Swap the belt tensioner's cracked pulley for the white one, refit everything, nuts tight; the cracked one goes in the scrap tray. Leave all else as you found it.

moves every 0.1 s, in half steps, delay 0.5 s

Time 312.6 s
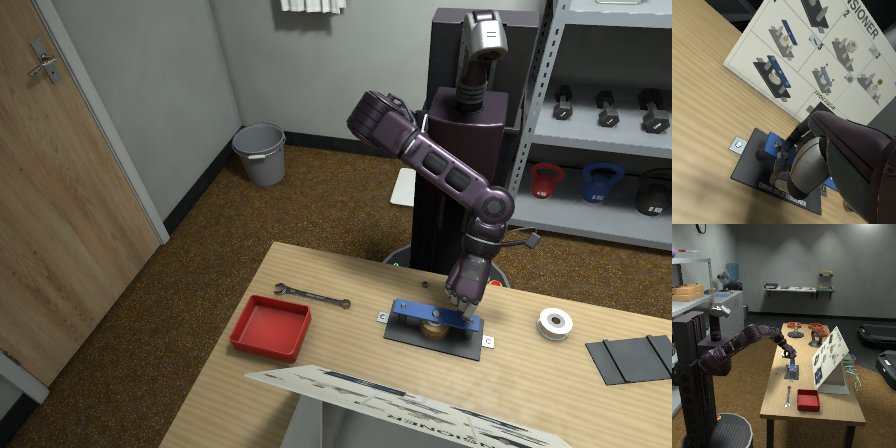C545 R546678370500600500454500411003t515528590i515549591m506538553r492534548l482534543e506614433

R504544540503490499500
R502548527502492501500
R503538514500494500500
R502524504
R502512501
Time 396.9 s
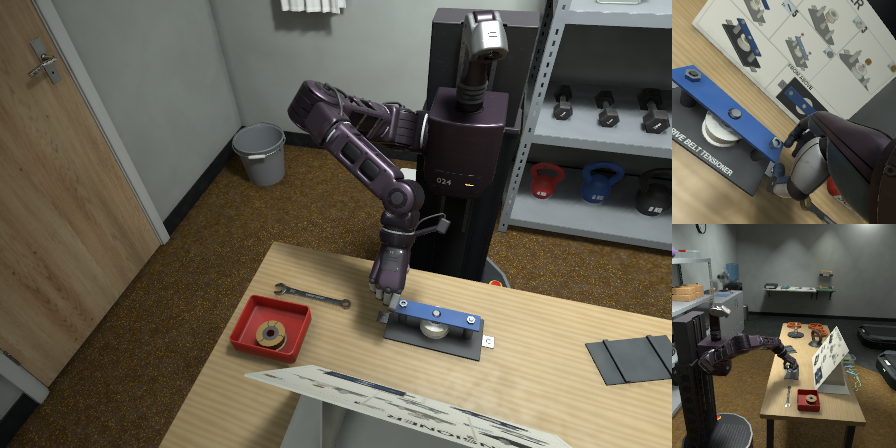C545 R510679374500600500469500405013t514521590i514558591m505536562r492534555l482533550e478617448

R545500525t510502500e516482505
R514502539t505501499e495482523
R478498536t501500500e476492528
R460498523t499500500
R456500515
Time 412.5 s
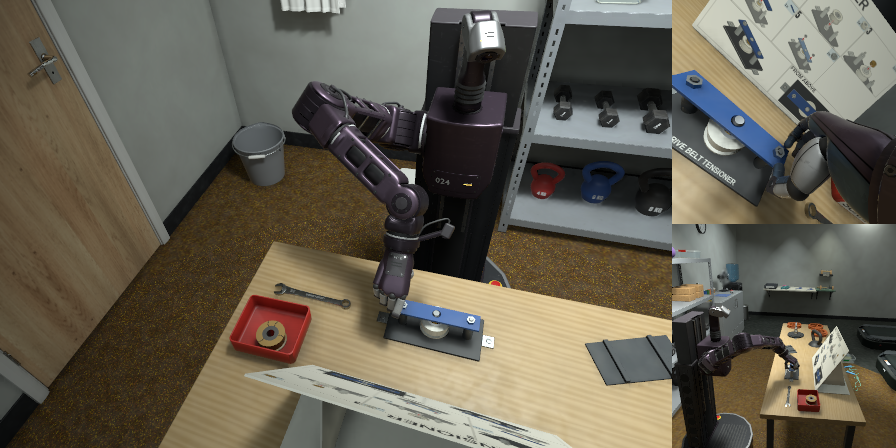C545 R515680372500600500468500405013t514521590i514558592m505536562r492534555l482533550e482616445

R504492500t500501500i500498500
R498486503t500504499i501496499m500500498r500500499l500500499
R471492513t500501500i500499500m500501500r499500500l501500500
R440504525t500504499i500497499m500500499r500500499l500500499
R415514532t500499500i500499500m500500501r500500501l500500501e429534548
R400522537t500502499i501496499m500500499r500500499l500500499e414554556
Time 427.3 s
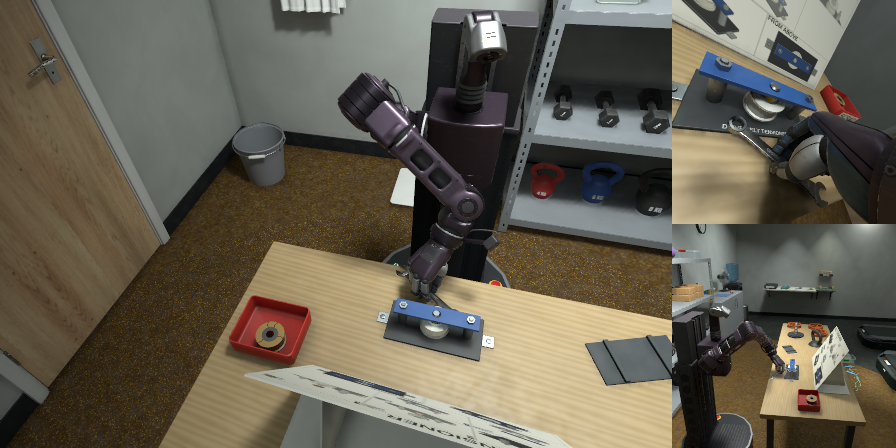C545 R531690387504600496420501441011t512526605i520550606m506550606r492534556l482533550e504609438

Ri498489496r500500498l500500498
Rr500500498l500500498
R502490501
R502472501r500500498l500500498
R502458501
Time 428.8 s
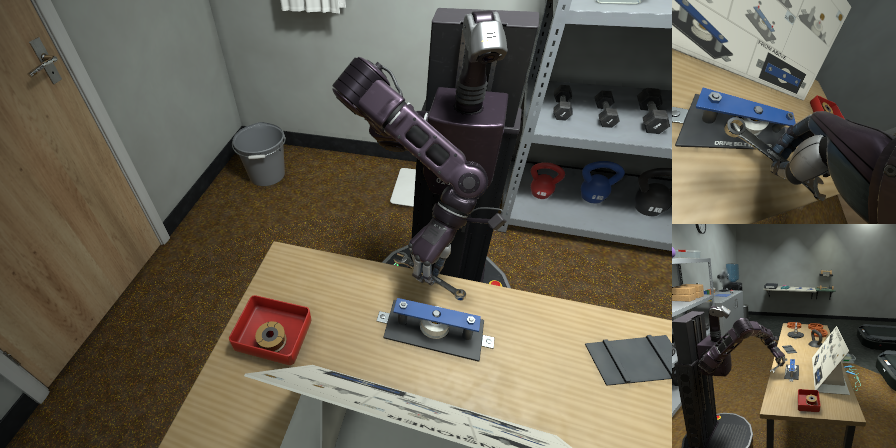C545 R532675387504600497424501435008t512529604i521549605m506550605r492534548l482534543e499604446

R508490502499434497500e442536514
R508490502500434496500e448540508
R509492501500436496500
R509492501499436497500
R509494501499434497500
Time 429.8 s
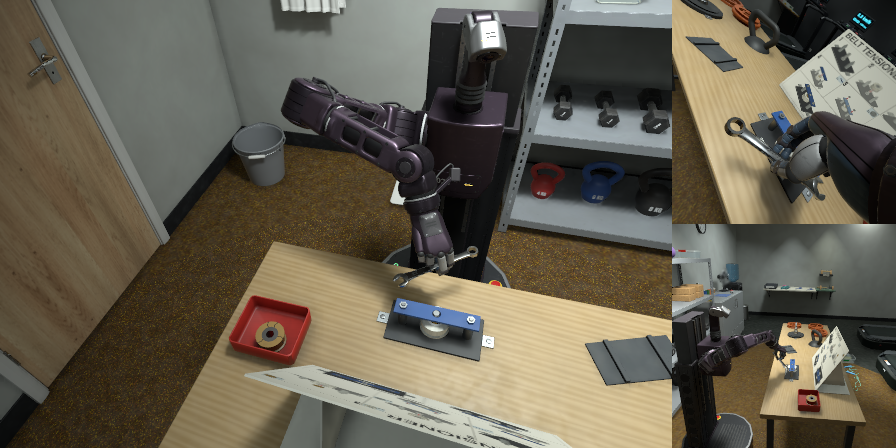C545 R535668388510599505532501405008t512529605i521549605m506550605r491535547l482535542e472620452

R503522502e498504499
Re499500502
hold
hold
hold
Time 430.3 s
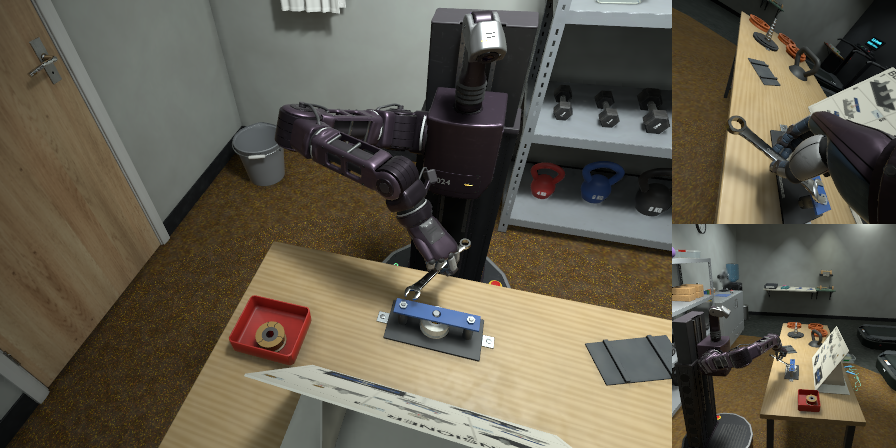C545 R536672388510599507560500420008t513529605i521549605m506550605r491536547l482535542e468629449

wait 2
R498502499496502500500
R494504499491504499500
R490502494493504500500
R489500487
R492500483t502519492
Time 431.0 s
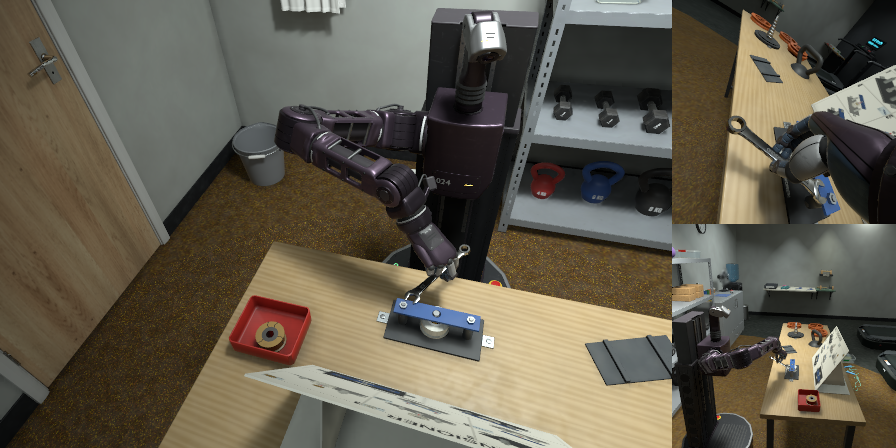C545 R536674388510599507560499420008t513529605i521549605m506550605r491536547l482535542e468629449

R492500483
R494498491
hold
hold
hold
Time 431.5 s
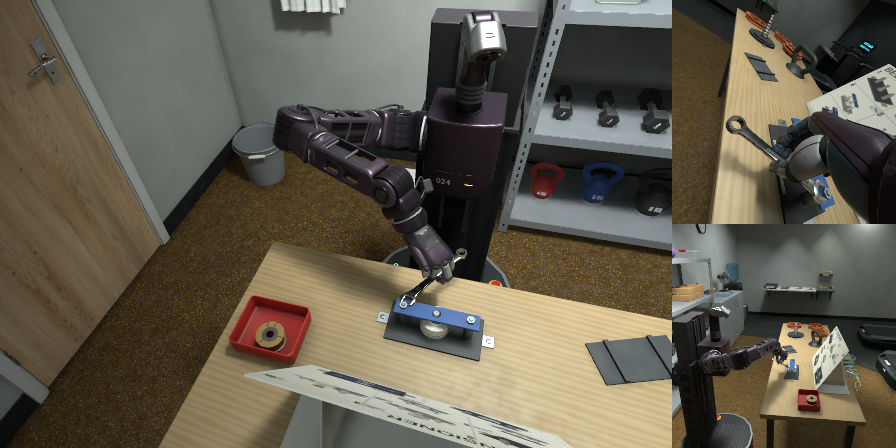C545 R533675386511599503558496419008t514529605i521550605m506550605r491536547l482535542e467630450

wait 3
R507498493500512500500
R513498487500524500500
R515498483499530502500e525466494
R513500482499530502500e527466493
R513498480500530500500e527470491
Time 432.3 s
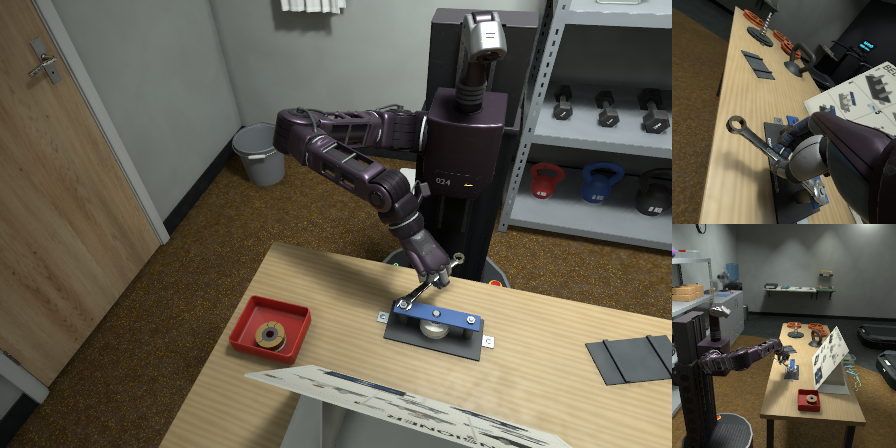C545 R532675385511599503558496419008t513529604i521549605m506550605r491536547l482535542e467631450

R511498478498530499500
R510498480498530499500
R510498480499530502500
R508500479499530502500
R506500478500530500500i498492497
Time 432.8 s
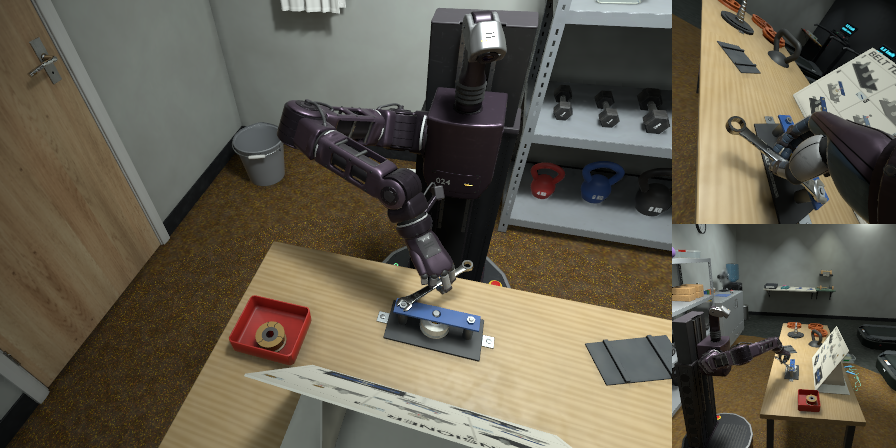C545 R535675381510599501539497408008t513529604i521549605m506550605r491536547l482535542e473624448

R505498477500530500500
R503498476500530500500
R503498476499530502500e533484488
R502500478499528502500e533486488
R500500484499518502500e521492492
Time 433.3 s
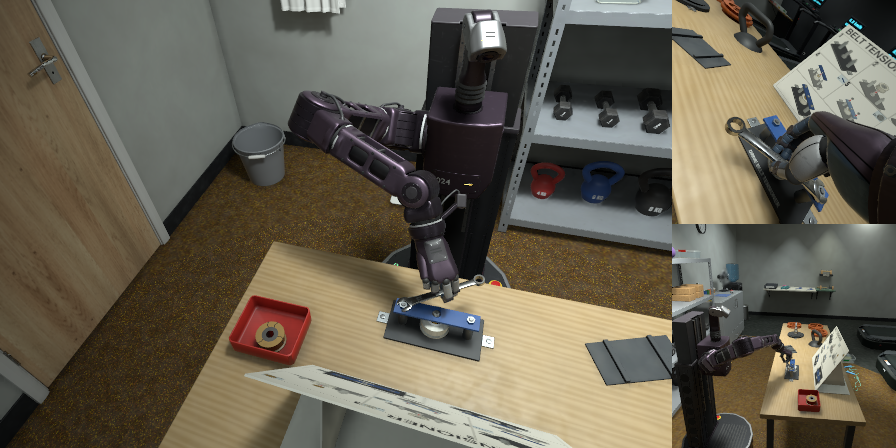C545 R536675376510599497513496401008t512528604i521548605m506549605r491536547l482535542e480618444

R501500491
R500498496498502499500
hold
R500500496500500500500
hold
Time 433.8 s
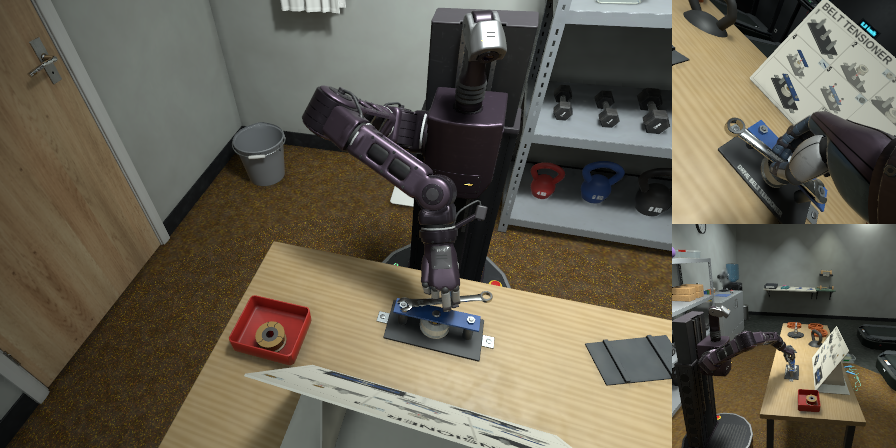C545 R537675370509599495487496401008t512527605i520548605m506549605r491536547l482535542e488615441

hold
hold
R501498491500508500500
R499498486500516500500t505521492i498494498
R499500483499518502500
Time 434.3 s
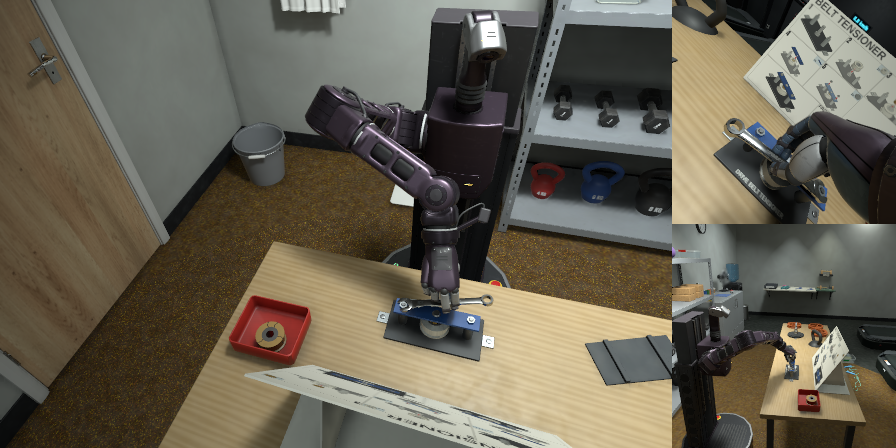C545 R537675370510599495485496401008t512527605i520548605m506549605r491536547l482535542e488615441

R499500486499516502500
R500498488500512500500
R500500493
hold
hold
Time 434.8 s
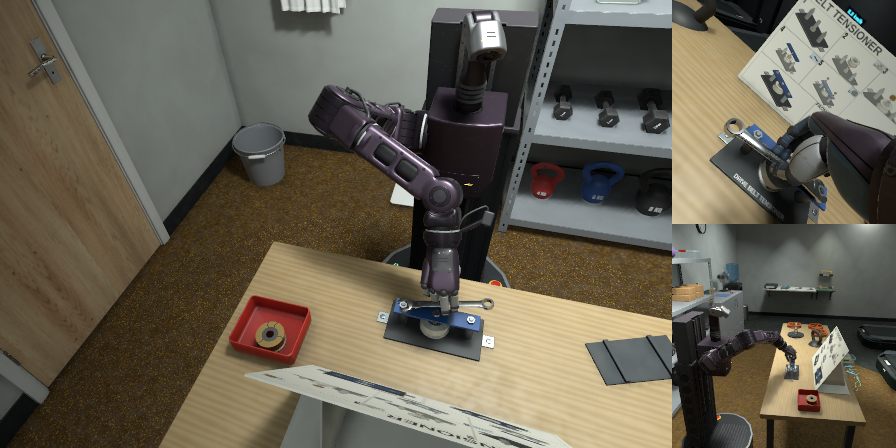C545 R536675368509599494477496403008t512527605i520548605m506549605r491536547l482535542e490615440

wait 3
R502500504499488502500
R503500511499478502500
R503500514500476500500
R503500514502482501500
R504498509502490501500t503520492i499491497m498491495
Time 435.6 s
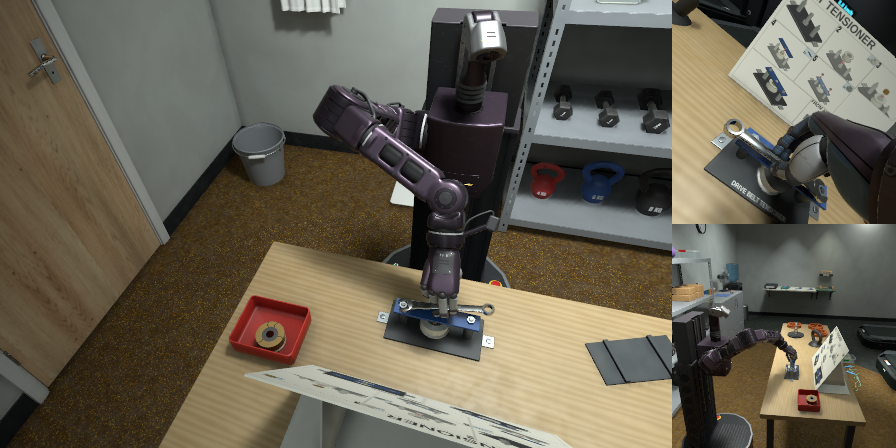C545 R536675367509599493472496404008t512527605i520548605m506549605r491536547l482535542e492615439

R502498504500496500500
hold
hold
hold
hold
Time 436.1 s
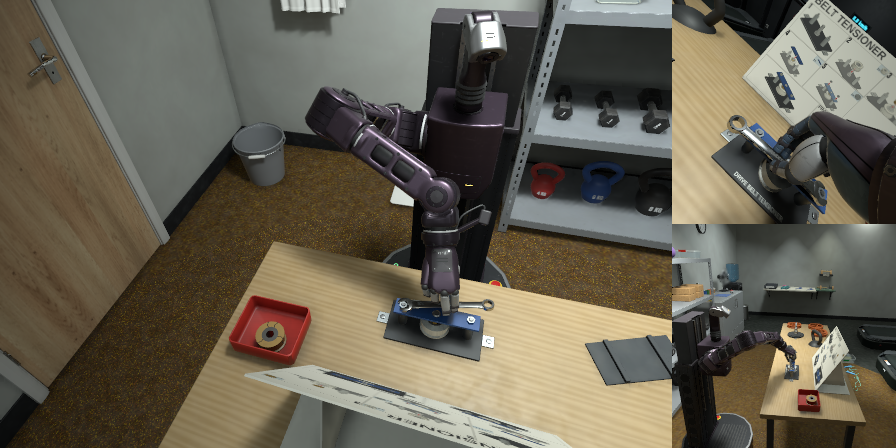C545 R537675370509599495487496401008t514529604i520550606m506550605r491536547l482535542e487616441

Rt502519493
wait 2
R502498501500502500500
R501498498500504500500
R504498498500506500500
R507500500
R511498502
R512498503
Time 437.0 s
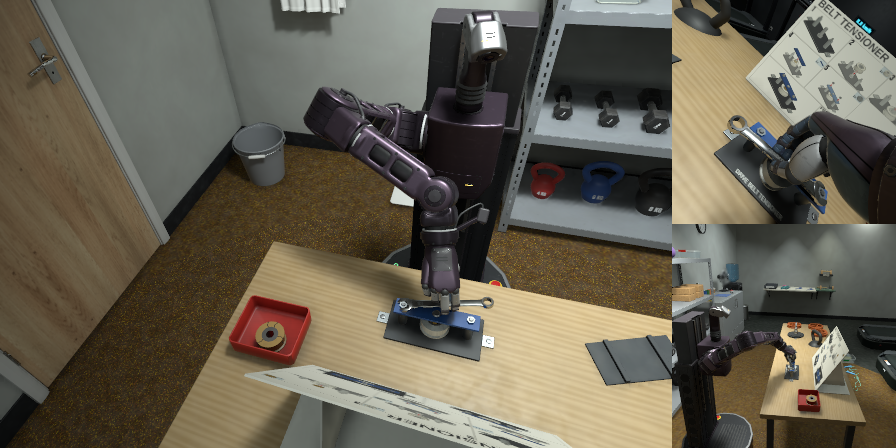C545 R537675370510599495488496401008t513529604i521550606m504550605r491536547l482535542e487616441

R514498504
R514498504
R512496503
R512496503
R512498503
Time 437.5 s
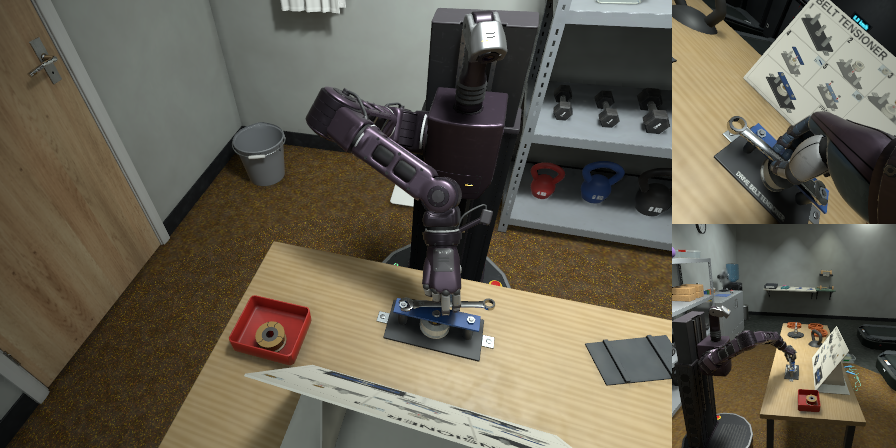C545 R538675370510599495485496401008t513529604i521550606m504550605r491536547l482535542e489615440

R512498503
hold
hold
Rt501519492i498490496m501491496
hold
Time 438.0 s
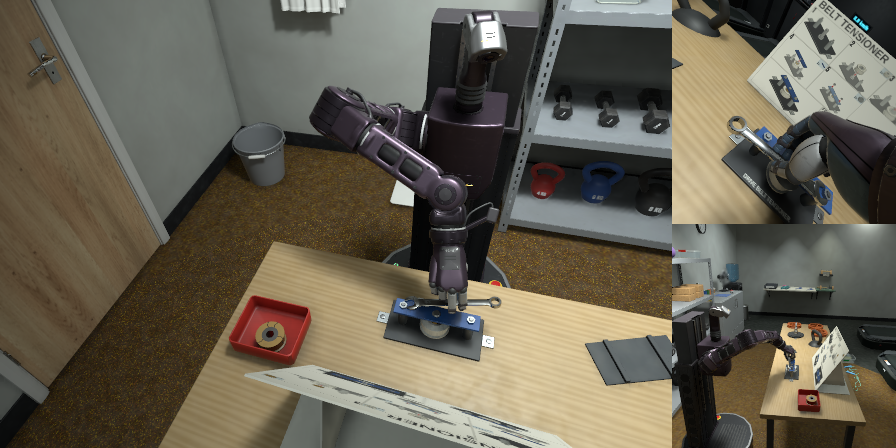C545 R541674370510599495485496401008t513529604i521550606m504550605r491536547l482535542e490615440

hold
R503476502
R505456503500496500500e505482515
R518458509500478500500
R536472515500460500500t504519493
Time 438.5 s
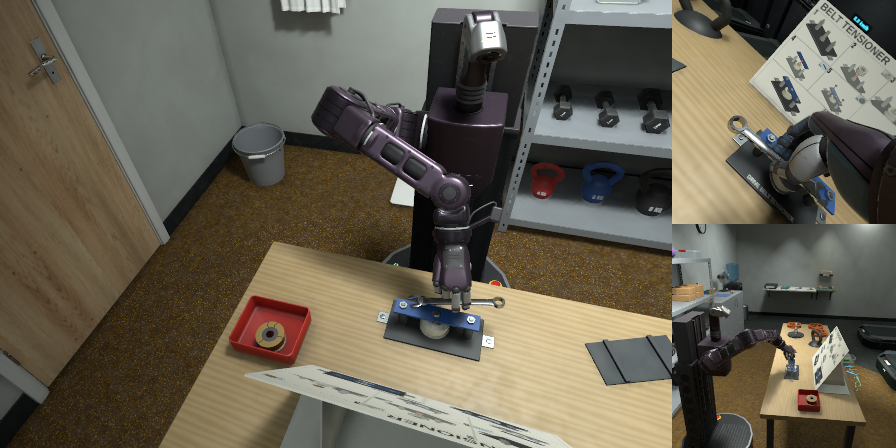C545 R542674370510599494485496401008t512529604i521549606m505550605r491536547l482535542e491615439

R553484521500444500500
R568492527500436500500
R575498532500434500500
R573504530500434500500
R558508524499442497500
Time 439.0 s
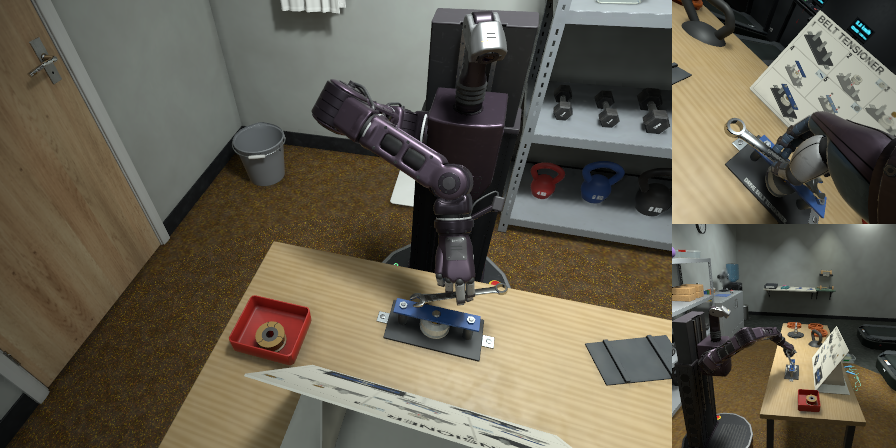C545 R544667371510599496495496400008t511529604i521549605m506550605r491536547l482535542e490613441

R540514515499454497500
R521532508501474498500e499528483
R509544505
R502532504
R502512501
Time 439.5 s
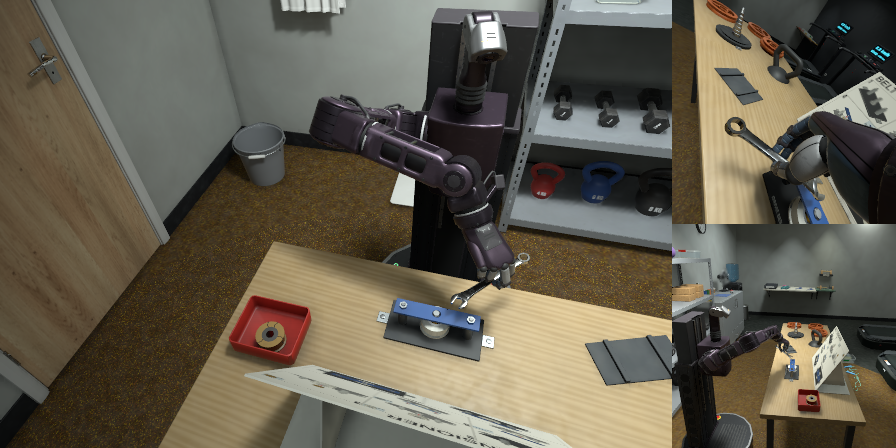C545 R561666378511599502550496413008t512529604i521549605m506550605r491536547l482535542e489622435

hold
Rt504520492m499490495
hold
hold
hold
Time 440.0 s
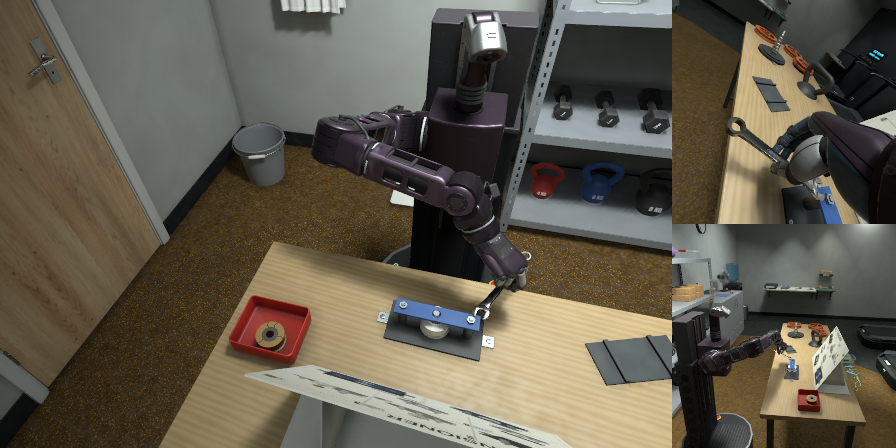C545 R565674380512599504563496422008t512529604i521549605m506550605r491536547l482535542e488627432

hold
R501500503497504501500
R498502503496510502500
R498502503495512504500
R497502501495512504500
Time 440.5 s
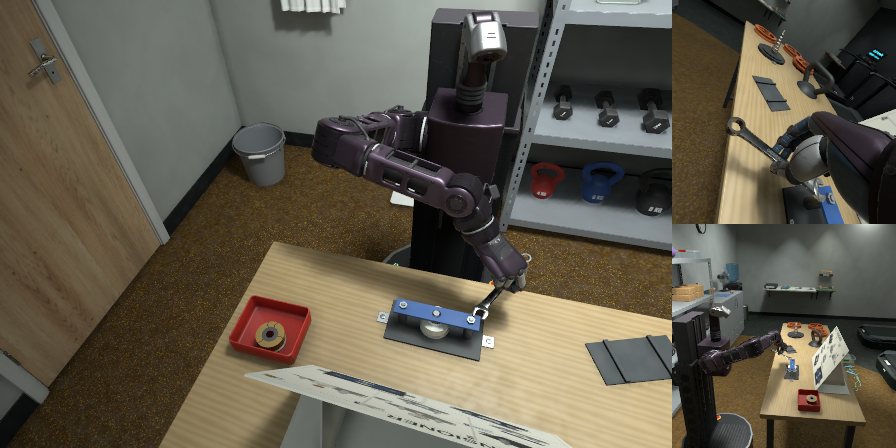C545 R565674380512599504563496422008t512529604i521549605m506550605r491536547l482535542e488627432

R494500494
R491500488
R490500482
R490500482
R493500489
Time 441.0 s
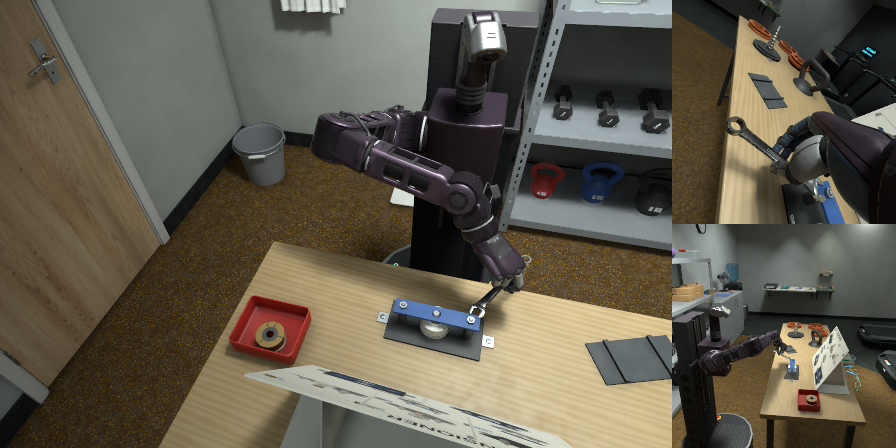C545 R564674380510600500558494418008t512529604i521549605m506550605r491536547l482535542e489623434

hold
hold
Rt505520493
hold
hold
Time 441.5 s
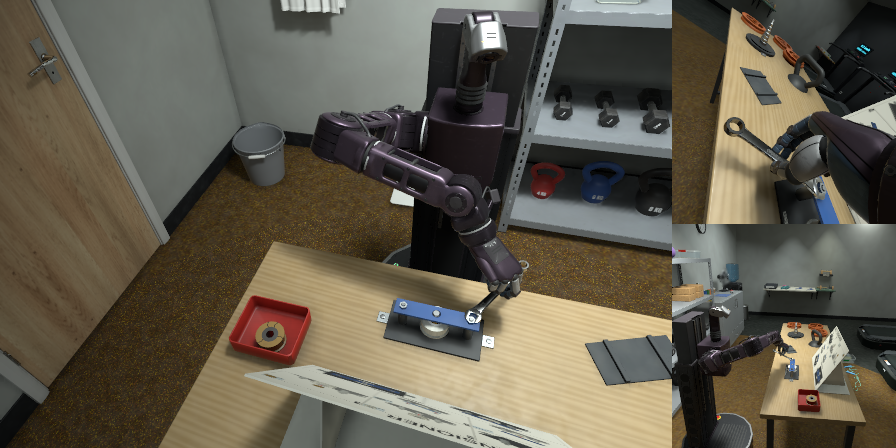C545 R561675376509600500556494417008t512529604i521549605m506550605r491536547l482535542e489625433

hold
R508498495500514500500
R512498488500526500500
R515498483499530502500
R516498482497530501500e539472498
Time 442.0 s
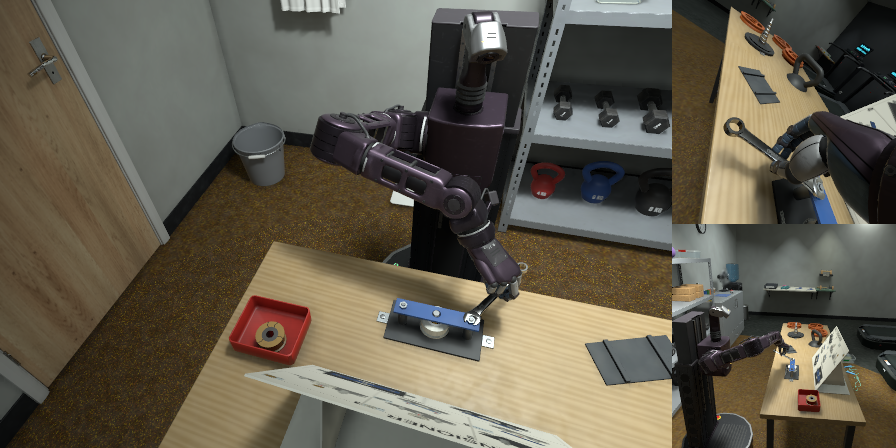C545 R561675376509600499556494417008t513529605i521549605m506550605r491536547l482535542e488625433

R513498482498530499500e539474498
R511498481500530500500
R511500481500530500500
R510498480499532502500
R508498479497532501500
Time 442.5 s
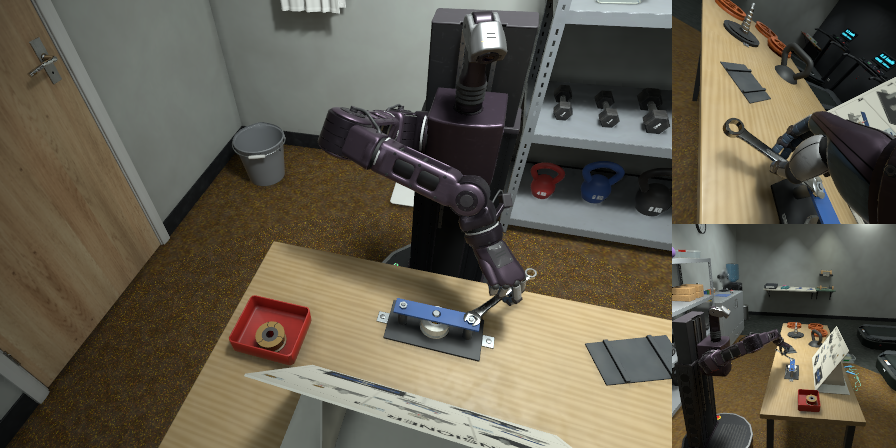C545 R563675373509600497539494408008t513529605i521549605m506550605r491536547l482535542e495620433

R508498479498530499500
R505500480500530500500t505520492i498492498
R505498477500530500500
R505498477499530502500
R504498479499528502500e526514485
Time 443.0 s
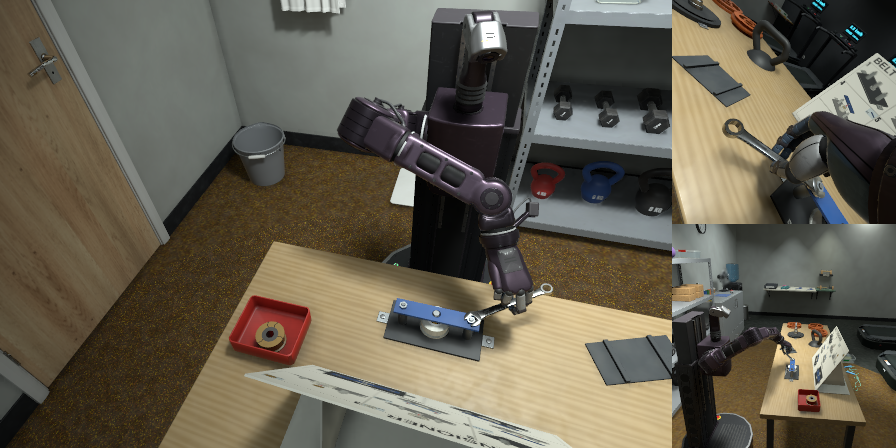C545 R566674368508600495512494401008t513528605i521548605m506550605r491536547l482535542e505616431

R501500487500518500500
hold
hold
R501498498
hold
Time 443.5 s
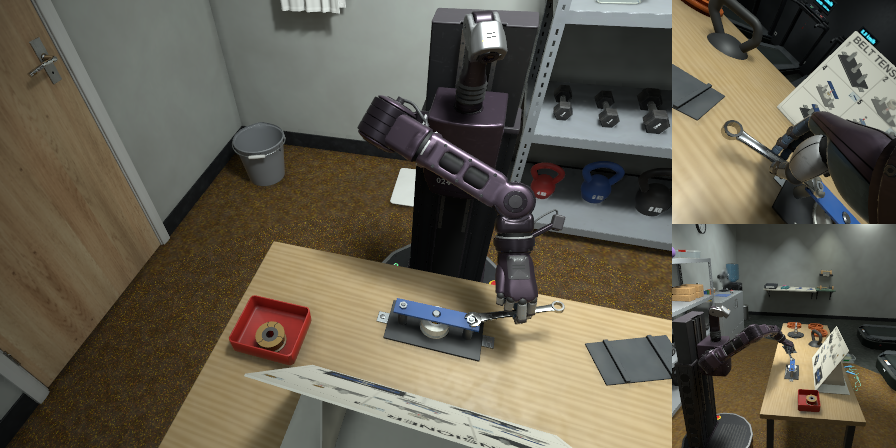C545 R566674362506600493485494401008t512527605i521547606m506549605r491536547l482535542e514617429

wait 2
R501500491499508502500e504510493
R500500484499518502500e511520486
R500500481500524500500e513526482
R500500481500524500500e513528482
R497500482500522500500t506522491i498495497m499493496e515528483
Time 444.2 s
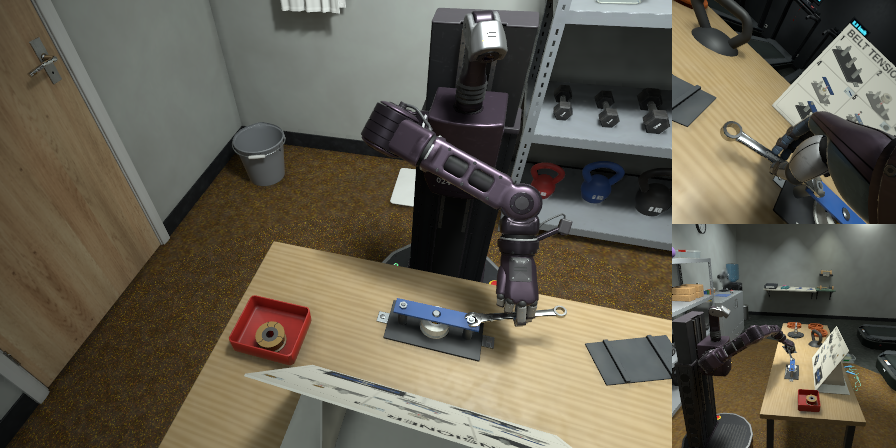C545 R566674362506600493482494402008t512527605i521547606m506549604r491536547l482535542e514618428

R497500482500520500500e514526485
R498502487500514500500e511518490
Rt507523491i499497499m499495498
hold
hold
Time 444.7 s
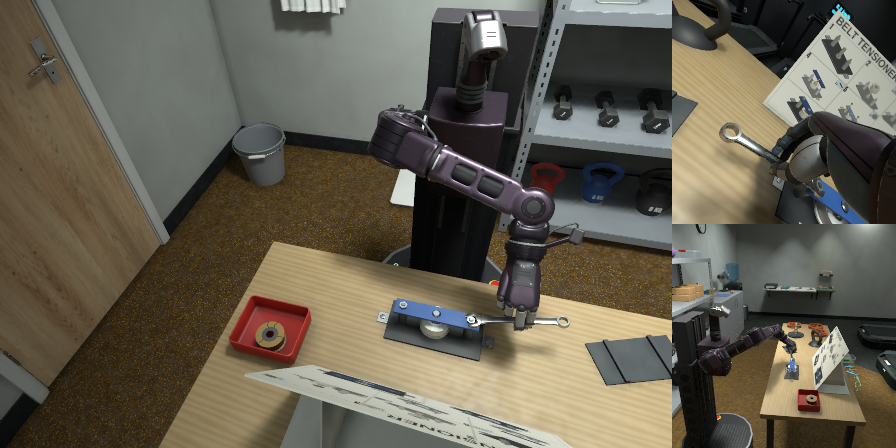C545 R566674358505600492464494407008t512526605i520546605m506547603r491536547l482535542e517624424

hold
hold
Rt500514495i499494498
Ri499491497m500499500
Rt497493504i501496500m501502504r500498508l501498508
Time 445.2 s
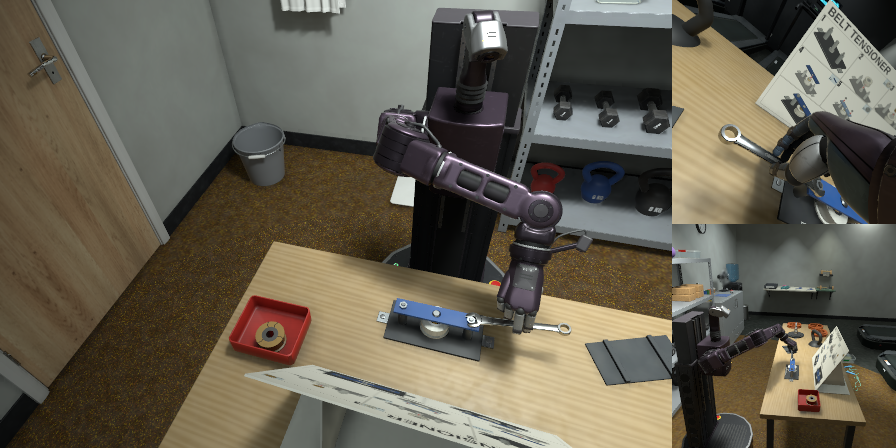C545 R566674357504600491458494409008t512526605i519546605m505547603r491536547l482535542e519626422

Rt498495504i501496501
Rt498497503i500496500m500500503
Rt499500500i499498499m500501500r500500502l500500502
R503500502502496504500t500499500i499501500m500503500r500500501
R503502502505492508500t500492500i501508500m500509500
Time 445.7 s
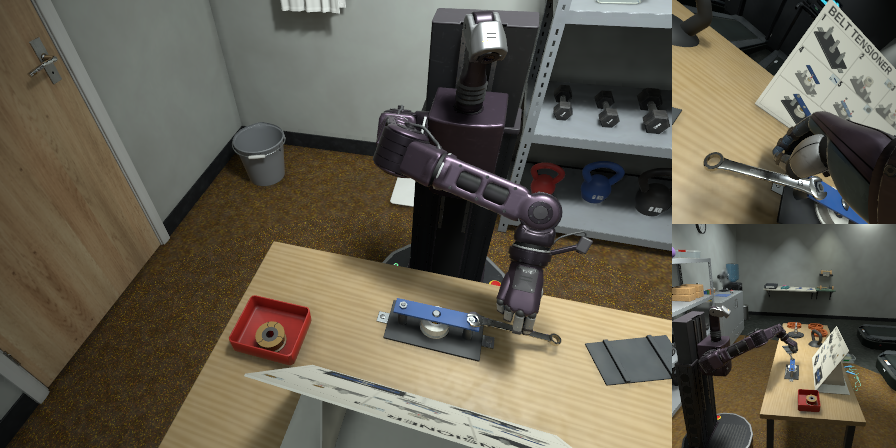C545 R566674356504600491458494409000t514539602i520546605m505543602r491535548l482534544e519626422

R505504503506490509500t500486500i501513500m500513500
R506504506508490510500t500487500i500514500m500511500
R506502506508490510500i499509500m500507500
R504502505508488510500t500496500
R505504503507488511500
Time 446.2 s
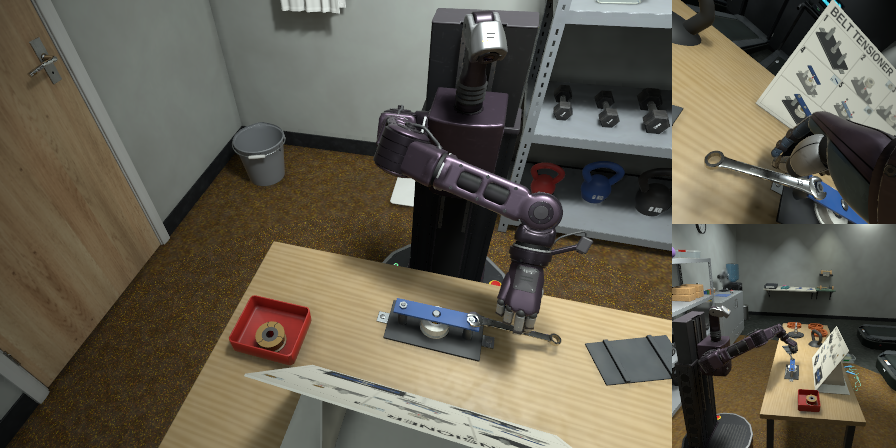C545 R566675356502600493461495408000t513533605i520545606m505547605r491534555l482533550e520626422

R505504503505490510500
R507504504506490509500
R504502505508490510500
R504504505508490510500
R506504506508490510500
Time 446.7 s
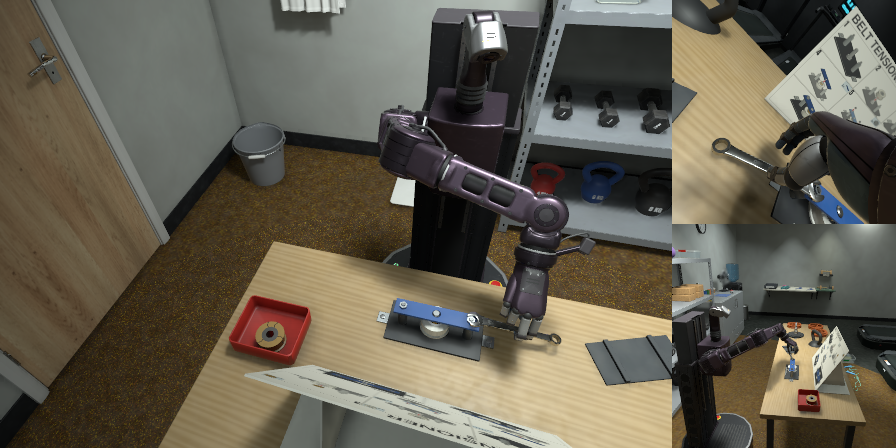C545 R567676357493600500471498404025t513521605i520558606m505558605r491534555l482533550e522627422

R502510504505492508500
R501516503
R496522502
R496522502
R498516503
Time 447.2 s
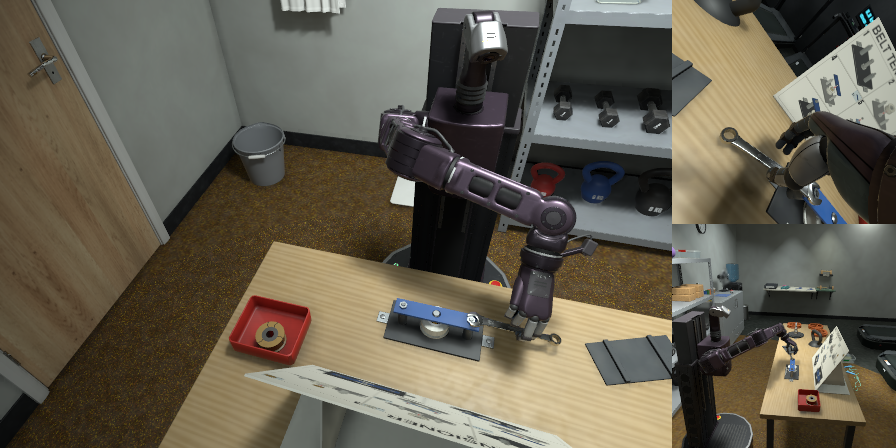C545 R567677358484599506480503402025t513520605i520558606m505559605r491534555l482533550e525628421

hold
hold
hold
hold
hold
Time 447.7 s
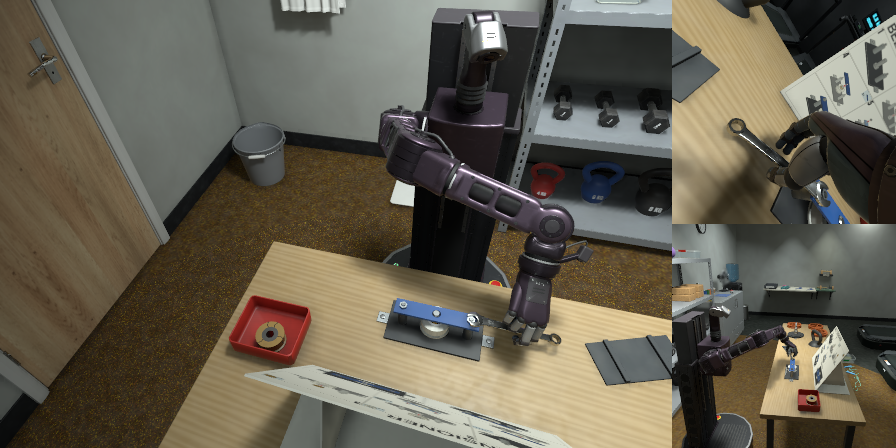C545 R567682359483598507481504402025t513520605i520558606m505559605r491534555l482533550e525630420

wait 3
R499498502
hold
hold
R500500500
hold
Rt500504500i500497500m500498500
Rt500506500i500494500m500495500
Rt500506500
Rt500505500i500494500m500495500
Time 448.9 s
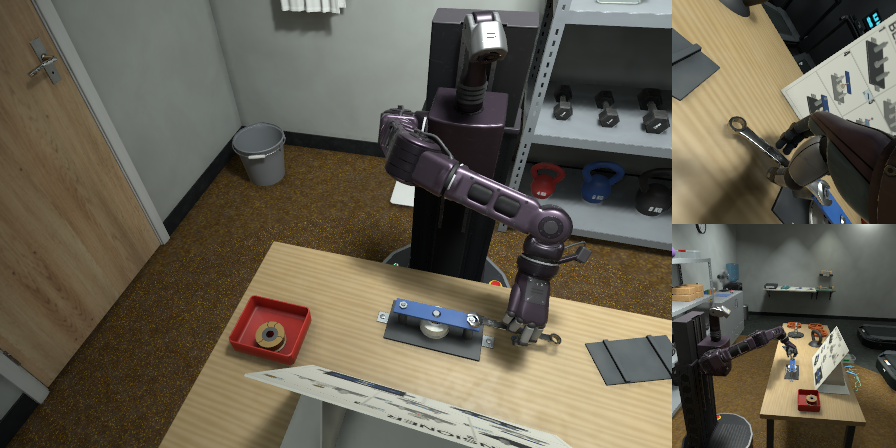C545 R567682359483598507481504402025t513520605i520558606m505559605r491534555l482533550e524630420

Rt500505500i500494500m500495500
Rt500505500i500494500m500495500
Rt500505500i500494500m500495500
Rt500505500i500494500m500495500
Rt500505500i500495500m500500499
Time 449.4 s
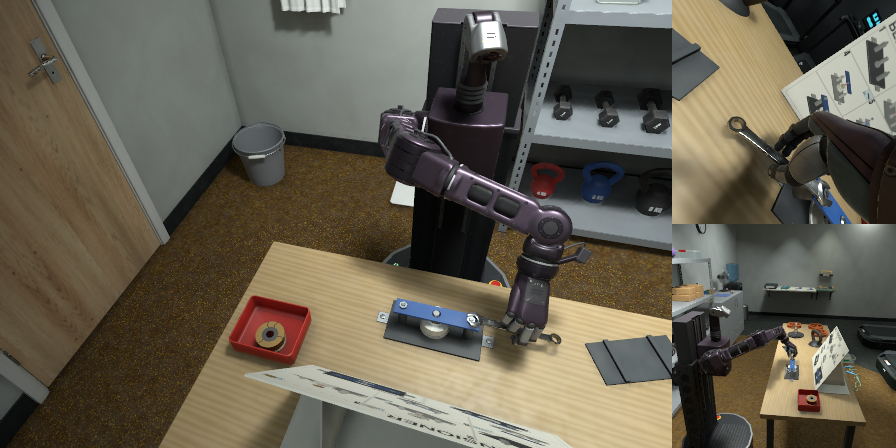C545 R566682359483598507481504402015t513526605i520553606m505554605r491534555l482533550e524630420

Ri500497499m500499499
Rt500507497i499496498m500496498r500500499l500500499
Rt500509496i499494498m500494499r500500498l500500498
Rt501510496m499493498
Rt501512496i499494498r500500498l501500498
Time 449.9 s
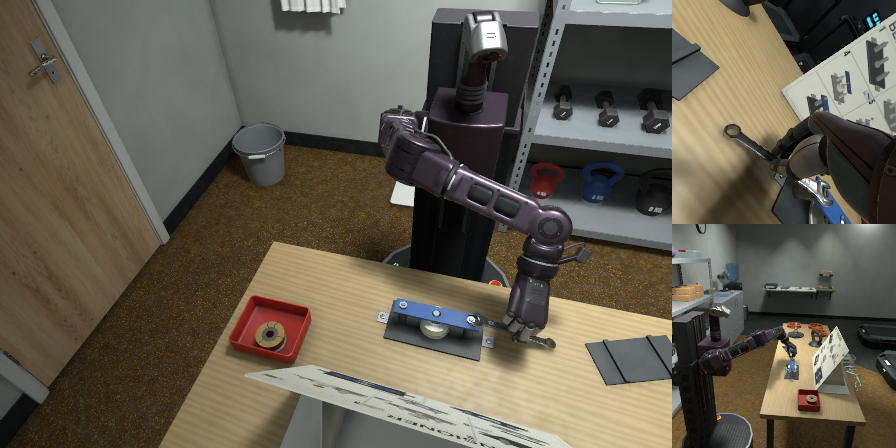C545 R567682359483598507481503402001t513532605i520545606m505548606r491534555l482533550e524630420

Rt501513495i498495498m499493497r500500498l501500498
Rt501514495i498495498m500492497r500500498
Rt502515494m500491496r500500498l500500498
Rt502516493i498494497r500500498
Rt502516493i498493497m499491495r500500498l500500498
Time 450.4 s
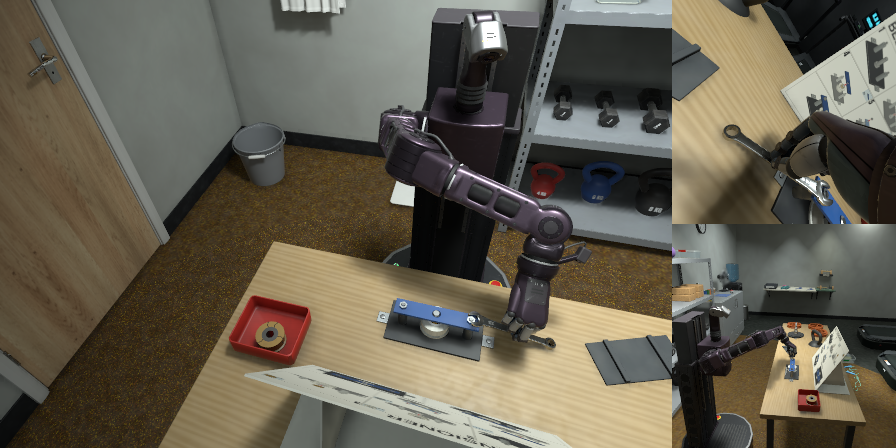C545 R567682359483598507481503402000t513534604i520540605m505548605r491534554l482533548e524630420

Rt503515493i497492496m499493496r500501498l500501498
Rt503516493i497491496r500501498
hold
Rt503511495i499494497m500496497
Rt502497500i501507501m500504500r500500503l500500501
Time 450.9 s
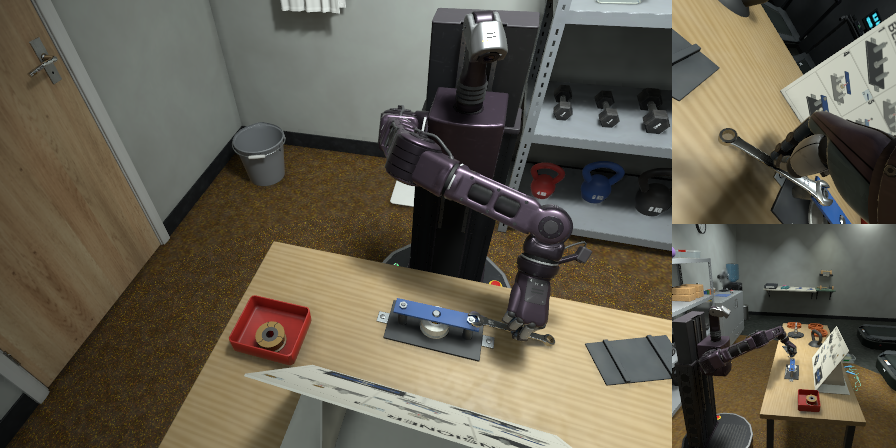C545 R567682359483598507481503402000t512538603i520541605m506544604r492534551l482533546e524630420

Rt501484501i501513501m500513501r500499503l500499505
Rt501481502i501515501m500514502l500499504
Rt500482502i500512500m500510501r500498503
Rt500487501l500500501
Rt500496500m500501500r500500502l501500501
Rt499500500l501500501
Rt500502500r500501501l500500501
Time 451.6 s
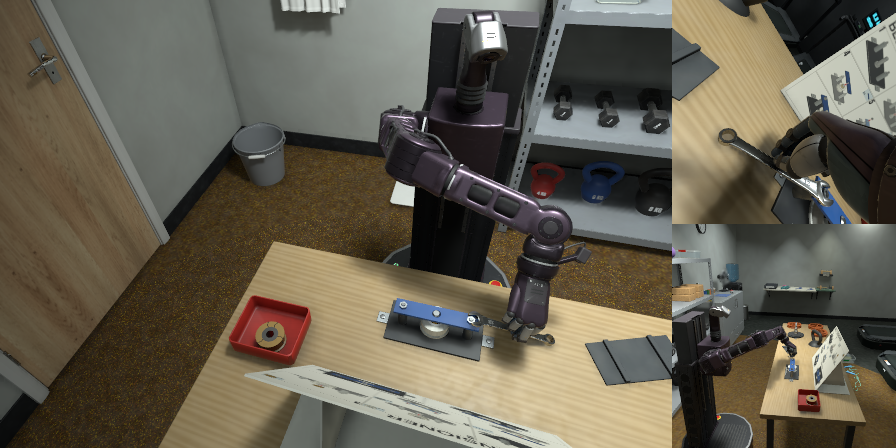C545 R566682359483598507481503402004t513533603i520549606m505551605r492534551l482533547e524630420

Rl500500501
R498502503501498503500r500500501
R496508507501494505500r500500501
R493512507500492507500
R493512507499492509500
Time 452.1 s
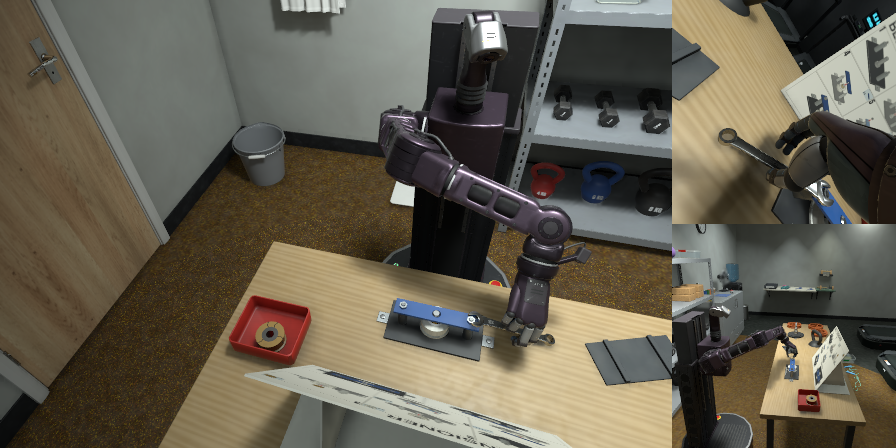C545 R566682359483598507481504402026t513520604i520558606m505558605r492533554l482533549e524630420

R496508507500494507500e495508497
hold
hold
hold
hold
Rt500505500i500494500m500495500
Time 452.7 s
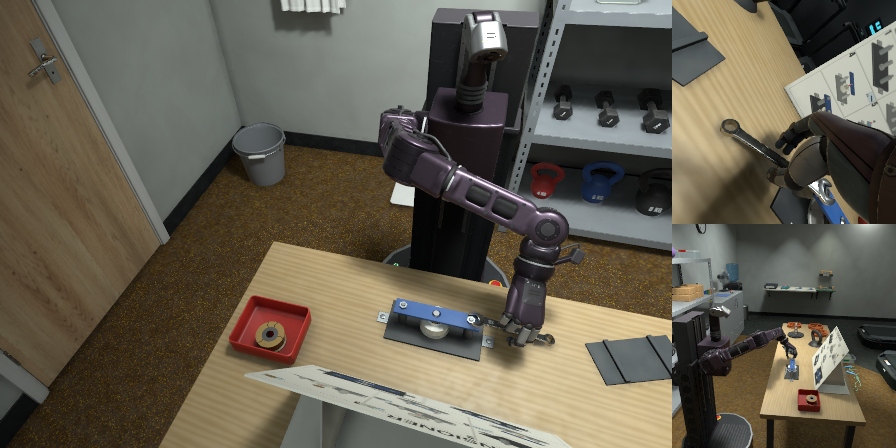C545 R565685360477597506486503401026t513520604i520558606m505558605r492533555l482533550e523631420

hold
Rt500505500i500493500m500495500
Rt500504500i500493500m500494500
Rt500504500i500493500m500495500
Rt500504500i500493500m500494500
Rt500504500i499494499m500494500
